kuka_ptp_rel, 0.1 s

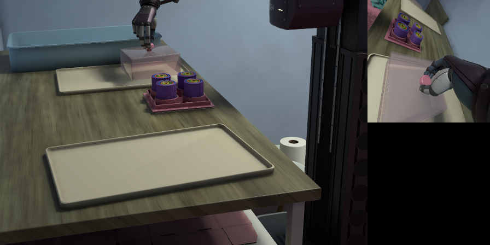R joints 76 77 -84 111 103 -51 -31, 439 -250 114, 0 0 -100, 53 85 0, 23, tips 13 20 104, 20 55 105, 5 55 105, -8 34 50, -18 33 45. Torso joints 632. Base. Camera 749 1438 475, -23 -91 -34, -97 25 -2

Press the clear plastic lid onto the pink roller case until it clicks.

PTP_REL {A1 1.67, A2 -1.57, A3 0.91, A4 1.97, A5 -1.89, A6 -1.44, A7 5.33}
GRIP(7.6)
SET_middle({middle_x 0.1, middle_y -1.1, middle_z -0.3})
SET_ring({ring_x 0.1, ring_y 0.4, ring_z -1.1})
SET_little({little_x -0.2, little_y 0.5, little_z -1.0})
